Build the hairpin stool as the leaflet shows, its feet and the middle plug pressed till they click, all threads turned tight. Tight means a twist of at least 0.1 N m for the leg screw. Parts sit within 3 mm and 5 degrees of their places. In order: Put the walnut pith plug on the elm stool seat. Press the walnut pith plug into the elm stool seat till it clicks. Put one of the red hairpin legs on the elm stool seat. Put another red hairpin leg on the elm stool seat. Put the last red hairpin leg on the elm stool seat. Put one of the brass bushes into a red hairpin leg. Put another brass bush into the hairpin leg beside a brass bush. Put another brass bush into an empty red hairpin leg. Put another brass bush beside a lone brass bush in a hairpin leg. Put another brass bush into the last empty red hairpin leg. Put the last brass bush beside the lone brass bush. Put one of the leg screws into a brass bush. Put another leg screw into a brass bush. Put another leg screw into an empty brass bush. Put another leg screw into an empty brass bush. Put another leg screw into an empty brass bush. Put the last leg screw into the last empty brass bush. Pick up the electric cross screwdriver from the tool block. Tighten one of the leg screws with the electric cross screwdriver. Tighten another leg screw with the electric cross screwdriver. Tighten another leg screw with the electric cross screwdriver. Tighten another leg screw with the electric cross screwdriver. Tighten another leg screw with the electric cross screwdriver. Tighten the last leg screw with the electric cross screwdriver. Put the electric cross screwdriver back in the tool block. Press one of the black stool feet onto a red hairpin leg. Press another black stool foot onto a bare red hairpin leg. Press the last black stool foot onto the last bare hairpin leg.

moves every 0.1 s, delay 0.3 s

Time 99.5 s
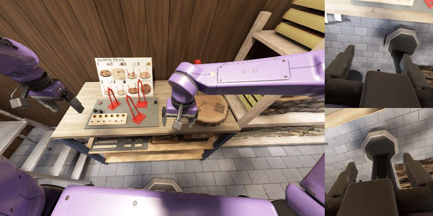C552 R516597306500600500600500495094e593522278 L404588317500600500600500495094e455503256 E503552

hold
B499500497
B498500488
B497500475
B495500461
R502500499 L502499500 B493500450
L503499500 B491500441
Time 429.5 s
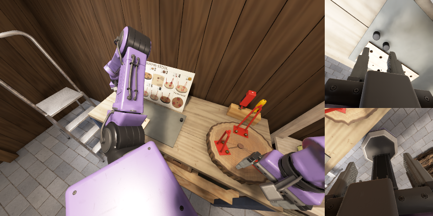C549 R572598262500600500554500416094e593524182 L428637394500600499600500504038e478532344 E558549

hold
hold
hold
L502510500
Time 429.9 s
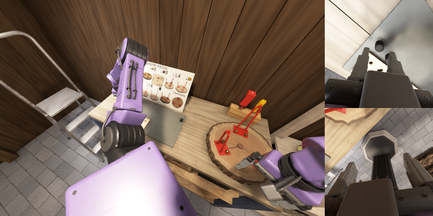C549 R572598262500600500554500416094e593524183 L426649395500600500599500511038e474541350 E558549

L502520500500501499500
L502526500
L501524500
L500519500
L500514499
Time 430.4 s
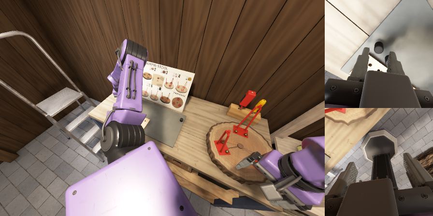C549 R572598262500600500554500416094e593524183 L427652395500600500599500510038e473543351 E558549

hold
hold
L500500500
L500500500500500500462
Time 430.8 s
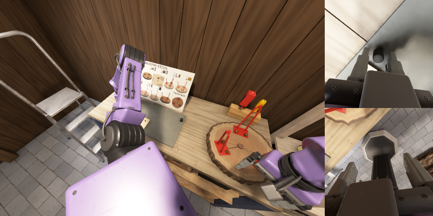C549 R572598262500600500554500416094e593524183 L427660395501600500599500510038e470547352 E558549

hold
hold
hold
hold
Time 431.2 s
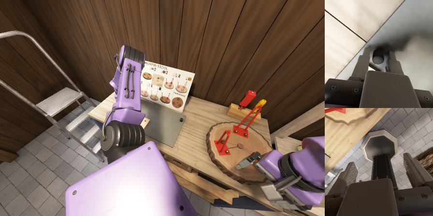C549 R572598262500600500554500416094e593524183 L427661395500600500599500510021e470547353 E558549

hold
L502483499500501500500
L507466496500503500500
L522454488500510500500e527463482
L537453479500518500500e536458475
L552458476500526500500
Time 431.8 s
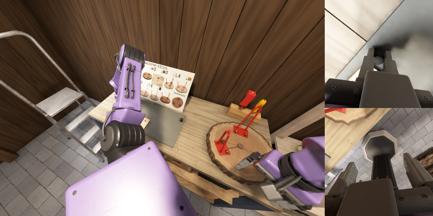C549 R572598262500600500554500416094e593523182 L428656394500600500600500509021e472544351 E558549

L561463479500532500500
L567468487499535500500
L570471494499535500500
L572472498499534500500e534481466
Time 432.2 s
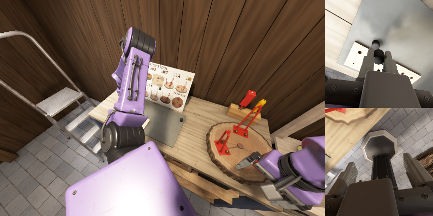C549 R572598262500600500554500416094e593524183 L440642388500600501599500487021e481532345 E558549

L573472498499532500500e532484466
L574472496500531500500e529486465
L573472493500529500500e525487464
L572473489500527499500e522488463
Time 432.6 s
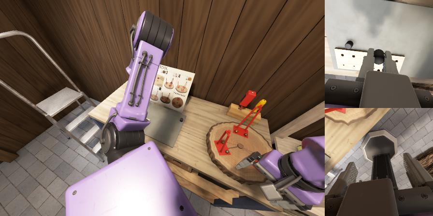C549 R572598262500600500554500416094e593523183 L465631386500600501585500447021e494522332 E558549

L571473485499525499500
L571473481499524499500
L570473477499524500500
L569473473500523500500e513493461
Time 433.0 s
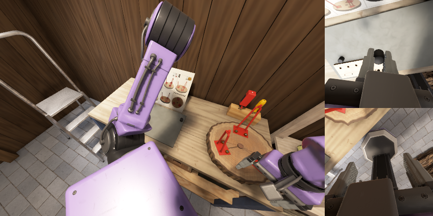C549 R572598262500600500554500416094e593523183 L490621384500600501562501422021e504517319 E558549

L567474468500523500500e512494461
L565475464500522499500e509495461
L563476460499523499500e503495464
L560477456499523499500e490490472
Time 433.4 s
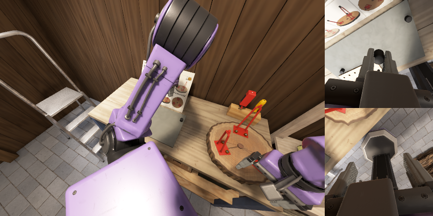C549 R572598262500600500554500416094e593523183 L515612376499600501537501407021e510514305 E558549

L558477453499523500500e481486480
L555477450499524500500e475485486
L553477447499525499500e476486490
L549478443499526499500e478489492
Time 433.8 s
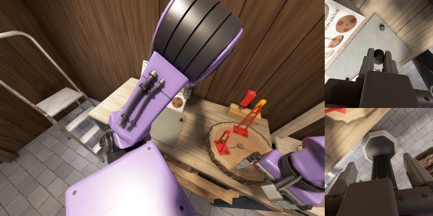C549 R572598262500600500554500416094e592523183 L539602360500600501507501400021e510510290 E558549

L546479441499527499500e481490494
L541482439499528500500e482492499
L537483439499529500500e484494501
L533486439499530499500e486495506
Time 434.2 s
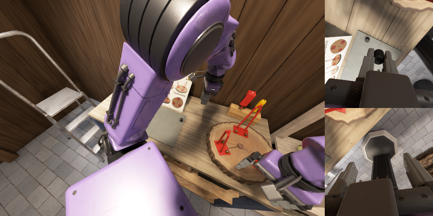C549 R572598262500600500554500416094e593523183 L554596344500600501480501402021e504507287 E558549

L529488442499530499500e491497504
L525493448499528499500e496499505
L520499458499524500500e501501510
L515508471499516500500e504502512
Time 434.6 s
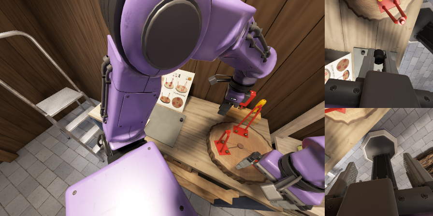C549 R572598262500600500554500416094e593523183 L568590320500600501444501417021e498504286 E558549

L510514484499510499500
L505513494
hold
L500501500500500500500
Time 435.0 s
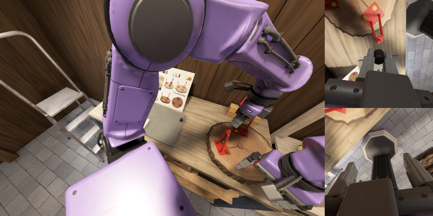C549 R572598262500600500554500416094e592523183 L574591309500600500426500432021e499505289 E558549

hold
hold
L499510501
L499519502
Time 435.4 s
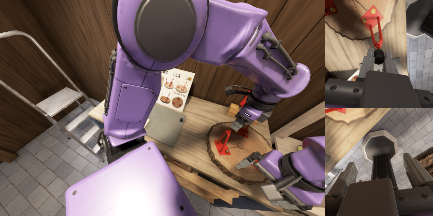C549 R572598262500600500554500416094e593523183 L575593308500600500425500434021e500505290 E558549

L499523502
L499519502
L499513501
L500509500
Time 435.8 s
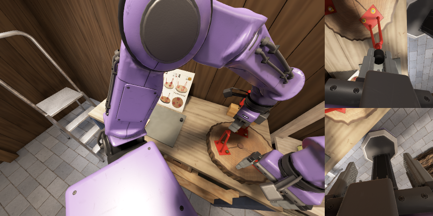C549 R572598262500600500554500416094e593523183 L575597308500600500425500434021e501506290 E558549

L500507500
L500506500
L500504500
hold
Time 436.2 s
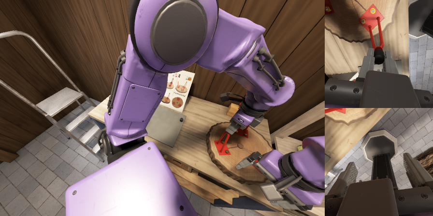C549 R572598262500600500554500416094e593523183 L574602309500600500425500433021e503507291 E558549

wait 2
L500504500
L500507500
L500509500
L500509500
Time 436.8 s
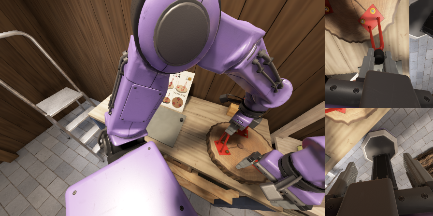C549 R572598262500600500554500416094e593523183 L574603309500600500425500434021e503507291 E558549

L500509500
L500512500
L500514500
L500515500
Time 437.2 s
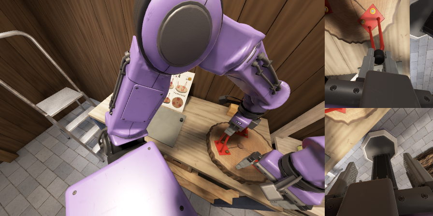C549 R572598262500600500554500416094e593524183 L575605309500600500425500434021e504507291 E558549

L500516500
L500517500
L500518500
hold
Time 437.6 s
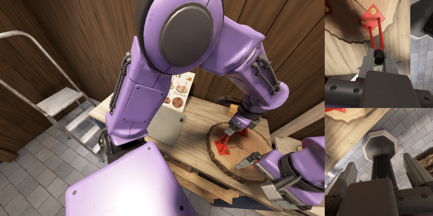C549 R572598262500600500554500416094e593524183 L575605309501600501425501433021e505508292 E558549

hold
hold
L500516500
hold
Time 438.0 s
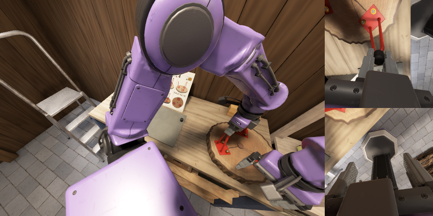C549 R572598262500600500554500416094e594524184 L575606310501600501426502433021e506508292 E558549

hold
L500512500
L500508500
L500504500
L500501500500500501517
L500500500
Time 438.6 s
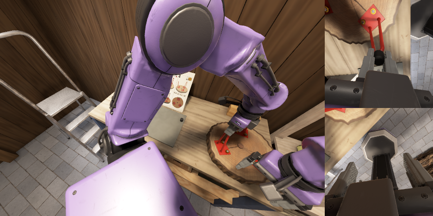C549 R572598262500600500554500416094e593524183 L575606309501600501425501433021e506508292 E558549

hold
hold
L499498499
L498488502500499500500
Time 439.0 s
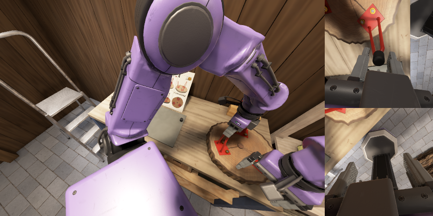C549 R572598262500600500554500416094e592523183 L574606309500600500425500433038e504507291 E558549

L495479507500496500500
L488478522500489500500e486493499
L480486538500480500500e487495503
L473496555500474500500e490497510
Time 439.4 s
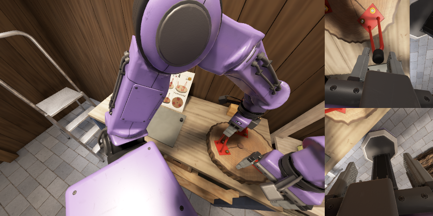C549 R572598262500600500554500416094e592523183 L574602310500600500426500432038e502507291 E558549

L468502566500471500500e492499516
L463507570500471500500e493500519
L459511569500472500500e493501521
L454514565500474500500e493502522
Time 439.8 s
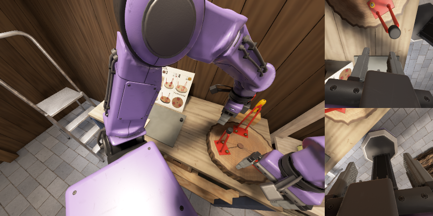C549 R572598262500600500554500416094e593524183 L567599323500600500444500417038e499505293 E558549

L450515561500476500500
L446517558501478500500
L443518555501479501500
L440519551501479501500
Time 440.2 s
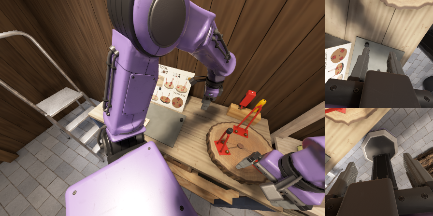C549 R572598262500600500554500416094e593523183 L550603349501600499478500402038e495506302 E558549

L437519547501479501500
L434520542501480501500
L431520538501480500500
L429521533500480500500
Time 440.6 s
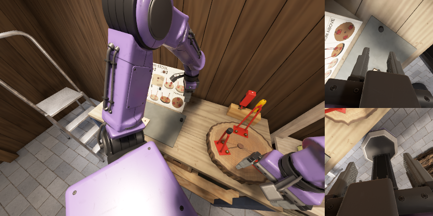C549 R572598262500600500554500416094e593524183 L532609366500600500501500400038e492507308 E558549

L427522529500480500500
L426523524500480501500e487508519
L425524520501479501500e493509517
L425524515501478501500e495510517
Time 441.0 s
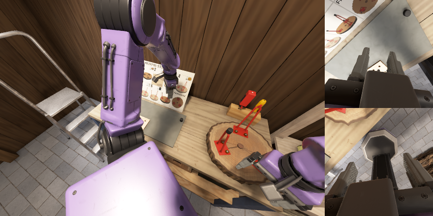C549 R572598262500600500554500416094e593524183 L504617380501600499529499404038e482509319 E558549

L424525510501477501500e493512519
L423526505501475501500e488513520
L423527501501473501500e488515522
L424528498500471501500e484518523
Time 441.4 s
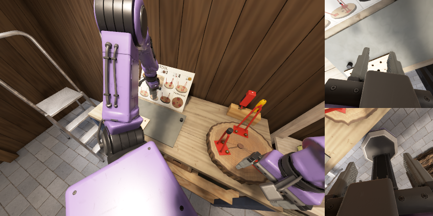C549 R572598262500600500554500416094e593524183 L481625385501600500550499413038e480512323 E558549

L426530497500470501500
L435531502500472501500
L445532507500476501500
L464531509501484501500
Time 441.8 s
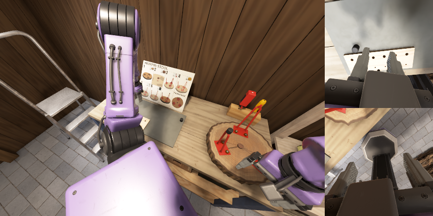C549 R572598262500600500554500416094e593523183 L451635385501600500579499438038e473518333 E558549

L480529507501492501500
L494519504
L499509501
hold
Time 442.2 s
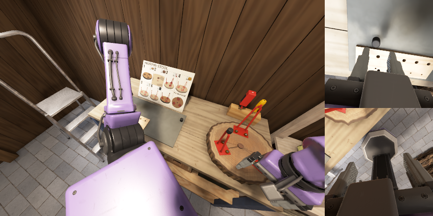C549 R572598262500600500554500416094e593523182 L436647387500600500590499457038e465527341 E558549

hold
hold
L500512501
L500523501500499500500
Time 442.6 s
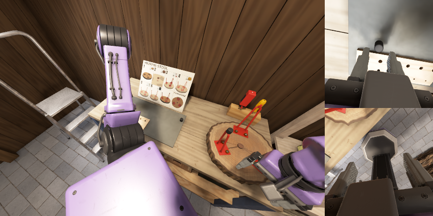C549 R572598262500600500554500416094e592523183 L436649387500600500591500458038e464529342 E558549

L500527501
L500522500
L500513500
hold
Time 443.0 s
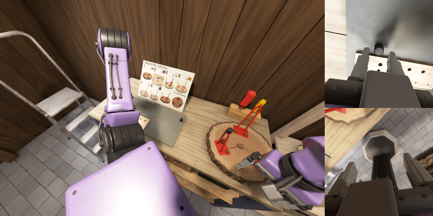C549 R572598262500600500554500416094e593523183 L436654388500600500591500458038e463531344 E558549

hold
hold
L500500500500500500462
L500500500
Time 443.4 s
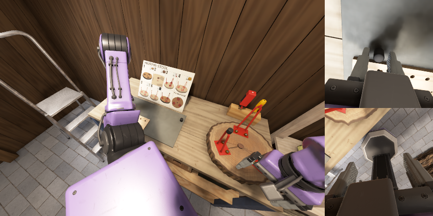C549 R572598262500600500554500416094e593523183 L436658388500600500591500458038e462535346 E558549

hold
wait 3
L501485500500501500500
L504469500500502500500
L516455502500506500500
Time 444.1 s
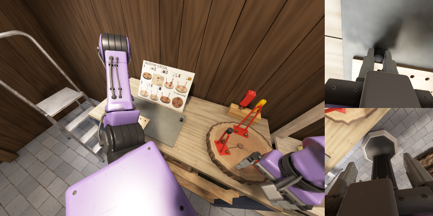C549 R572598262500600500554500416094e593523183 L436658388500600500591500458021e461535346 E558549

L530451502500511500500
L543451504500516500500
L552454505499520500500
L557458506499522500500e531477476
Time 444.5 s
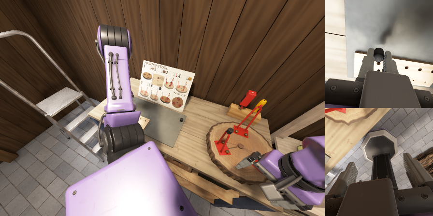C549 R572598262500600500554500416094e593523183 L441645388500600501588501453022e467526340 E558549

L559460506499523500500e529480477
L560461506499523499500e525483477
L560462505499523499500
L556467505500521499500
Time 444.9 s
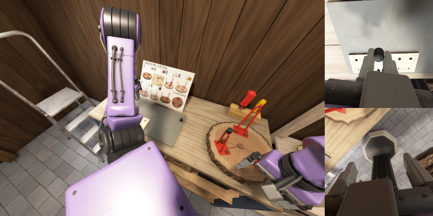C549 R572598262500600500554500416094e593523183 L459630391499600501573501432021e477517331 E558549

L550473505500519500500
L541481505500515500500
L531489504500512500500
L519495502500507499500
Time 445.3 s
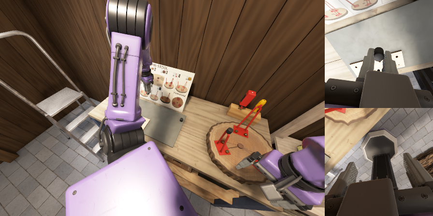C549 R572598262500600500554500416094e592523183 L479618393500600500553500415021e484513325 E558549

hold
hold
hold
hold
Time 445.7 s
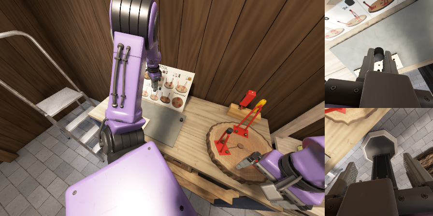C549 R572598262500600500554500416094e592523183 L488615394500600500543500410021e486513324 E558549

hold
B500500497
B500500486
B500500471
L502500499 B500500456
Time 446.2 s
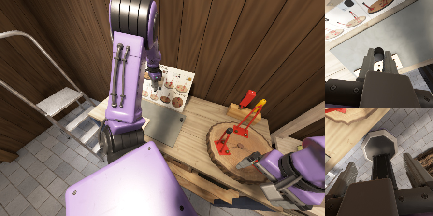C549 R572598262500600500554500416094e593523183 L488615394500600500544500410021e486513324 E558549

R502500498 B500500444
B500500434
R501500498 B500500428
L501499500 B500500425
